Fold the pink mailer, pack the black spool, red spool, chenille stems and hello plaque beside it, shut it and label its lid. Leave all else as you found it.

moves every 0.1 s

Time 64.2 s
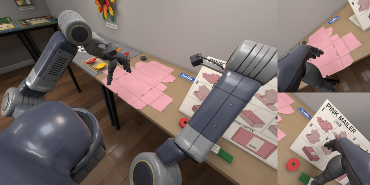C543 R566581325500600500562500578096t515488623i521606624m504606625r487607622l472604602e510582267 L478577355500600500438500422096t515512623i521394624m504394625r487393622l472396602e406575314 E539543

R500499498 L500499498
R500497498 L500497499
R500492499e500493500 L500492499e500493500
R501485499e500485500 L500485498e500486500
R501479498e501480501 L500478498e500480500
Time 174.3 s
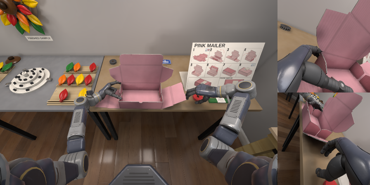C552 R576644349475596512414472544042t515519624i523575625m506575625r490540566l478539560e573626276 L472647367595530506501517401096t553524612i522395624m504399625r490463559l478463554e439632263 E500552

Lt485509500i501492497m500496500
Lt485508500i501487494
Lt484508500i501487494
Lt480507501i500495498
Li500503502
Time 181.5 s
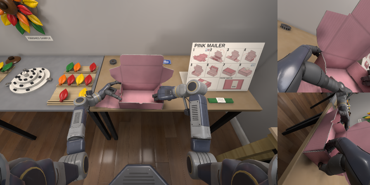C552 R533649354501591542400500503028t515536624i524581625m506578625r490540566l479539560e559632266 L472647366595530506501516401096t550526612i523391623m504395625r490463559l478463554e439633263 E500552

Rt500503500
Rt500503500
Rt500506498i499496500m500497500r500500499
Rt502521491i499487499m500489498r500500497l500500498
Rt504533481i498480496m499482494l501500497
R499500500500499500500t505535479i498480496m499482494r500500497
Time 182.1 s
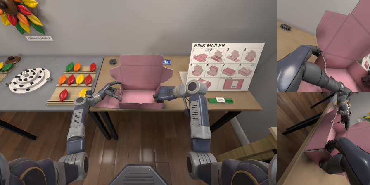C552 R534649353502591542400500503018t515542623i524575625m506573624r490540564l479539558e559632266 L471647366595530506501516401096t550526612i523391623m504395625r490463559l478463554e439633263 E500552

Rt506535480i498482496m499482494r500500497l501501497
Rm500483495r500500497
Rm500484495r500500497l500500498
Rr500500497l500500498
hold
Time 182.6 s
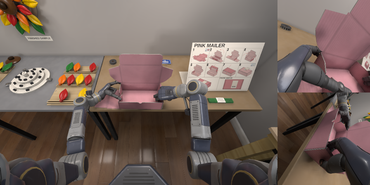C552 R534650354501591542400500502006t516546622i523567624m506567623r491540560l479540555e559632266 L471647366595530506501516401096t549526613i522391622m504395625r490463559l478463554e439633262 E500552

R497498499t505533480i499489497m499487495r500501497l500501498
Rm499488495l500501498
R497499499t504530483i500492498m499489496
R497502500t503526486i500494498m500491497r499501498l500501498
R497506500t502523489i500496499m500492498
R497509499t502520490i500497499m500493498
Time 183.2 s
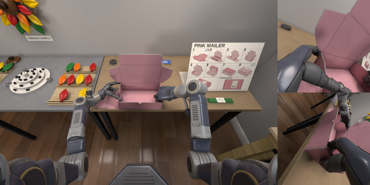C552 R534650354501590543400500502004t516547622i523566624m506566623r490542557l478541551e559632266 L471647366595530506501516401096t549525613i522391622m504395625r490463559l478463554e439633263 E500552

R498513499t501519491i500498500m499494499r500501499 Lt468505502
R498516500t502519490i499496499m499495498
R499520499t502518491i499497499 Lt468505501
R499524499t502517492 Lt468506500
R500527499m500496499 Lt468507499
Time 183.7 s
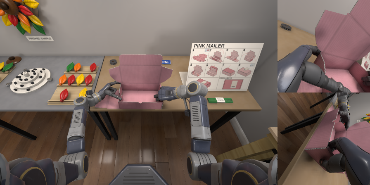C551 R534650355500589545400499502004t516547622i523566623m506566623r490544556l478542551e559633266 L471647367595530506501515401096t546524615i521390622m504395625r490463559l478463554e439633264 E500552

Ri500498500 L503509498
R500527499t502517493
hold
Rt502516493
R499526499t501514494i500499500m500497500 L503509499504501501500t476503502
R499522499t501510496i500502500m500499500 L503506499499501501500t485503501i501501500
R498517498t500507498i500503501m500501501 L504502500494501502500
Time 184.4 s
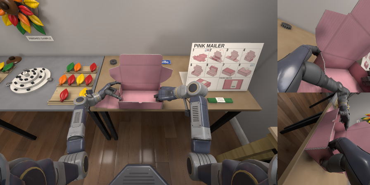C551 R534650355500589546400499502006t516546623i523567624m506566624r490544556l478541551e559633266 L472646367595530504501512401096t544524615i522390622m504395625r490463559l478463554e439633264 E500552

R497512498t500504499i500504501m500502501 L504498502491501502500t487503501
R496507498t500503499m500502501 L503495503489501501500t490503500e493497505
R496502497i500503500m500502500r499499501l500500501 L502492502488501500500
R496498497t500502499m500502500r499499502l500500502 L500491501489501500500
R496497497499499500500r500498503l501499503 L500494500493501500500
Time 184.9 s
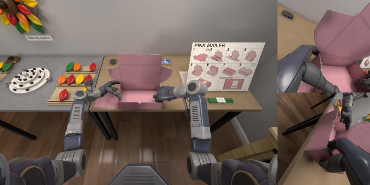C552 R533649353501591542400500502011t515544624i523571625m506569624r490543557l478541551e559632265 L473644366595531496499489401096t531528615i522391622m504395625r490463559l478463554e436631265 E500552

R498498498 L500497499498500500500
Rt500501500r500499502l501499502
Rr500499502l500500502
Rl500500502
Rr500500502
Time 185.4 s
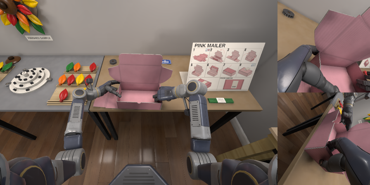C552 R533649352501591542400500501011t515545624i523572625m506570624r490541561l478540555e559632265 L473643366595531495499488401096t531528615i522391622m504395625r490463559l478463554e436631265 E500552

Rt500501500r500500501
Rr500500501
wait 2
L501500498
hold
Rl501499501
L501500499
hold
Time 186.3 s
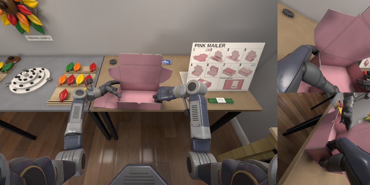C552 R533649352501591542400500501011t515545624i523572625m506570624r490541562l479539556e559632265 L473643366595531495499488401096t531528615i522391622m504395625r490463559l478463554e436631265 E500552

hold
hold
hold
hold
hold
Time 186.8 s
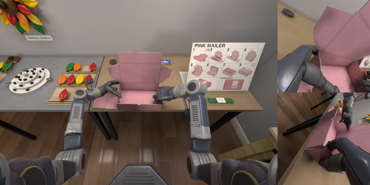C552 R533649352501591542400500501011t515545624i523572625m506570624r490541562l479539556e559632265 L473643366595531495499488401096t531528615i522391622m504395625r490463559l478463554e436631265 E500552

hold
hold
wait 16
R497497498500501500500
R495495496500502500500t501510496i500496500m500496499
R496496497t502523489i499489498m499490497r500500499l500501499
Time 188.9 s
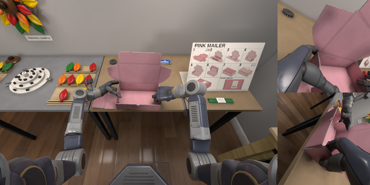C552 R532648352501591542400500503007t516547623i523570625m506569624r490541562l479539556e559633264 L473643366595531495499488401096t531528615i522391622m504395625r490463559l478463554e436631265 E500552

R499498498501501500500t505534479i499483496m499483494r500501498l500501498
R500499499t503526485i499488497m499486495r500500497
Rt503523487i499490497m500488495r500500497l500501498
Rt503526484i499488496m500486494r500501497l500501498
Rt504530481i499486495m500484493r500501497l500501498
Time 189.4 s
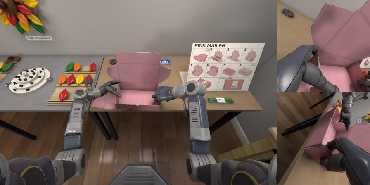C552 R532648352501591542400500504004t516549622i523568624m507568624r490542558l478541553e558633264 L473643366595531495499488401096t531528615i522390622m504395625r490463559l478463554e436631265 E500552

Rt505531480i498485495m499483493l500501498
Rt504528482i498487496m499485494r499501498l500501498
R500500499t502521488i499491498m499488496
R500503499t503524486i499489497m499487495
R500507499t504528483i499487496m499485494
R500509499t505531480i499485495m499483493
